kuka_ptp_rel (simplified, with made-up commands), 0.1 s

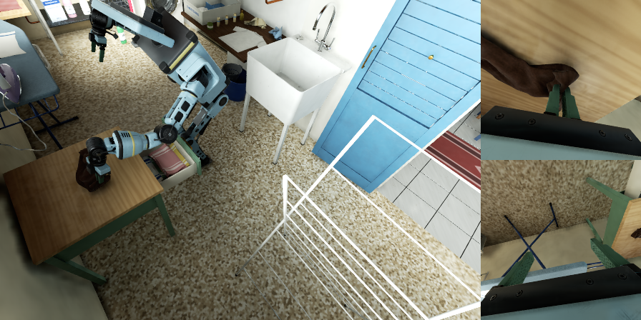R joints 117 76 -52 140 91 -100 62, 406 -316 962, 41 0 -91, 0 100 0, 110. L joints 93 25 -27 59 34 -92 19, 718 362 762, 29 3 -96, -20 98 -3, 7. Torso joints 291. Base. Camera 640 1185 1806, -43 -40 -81, -77 62 10

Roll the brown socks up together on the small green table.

L: PTP_REL {A1 0.81, A2 -0.62, A3 -1.65, A4 -0.24, A5 -1.85, A6 -0.84, A7 0.47}
L: GRIP(5.7)
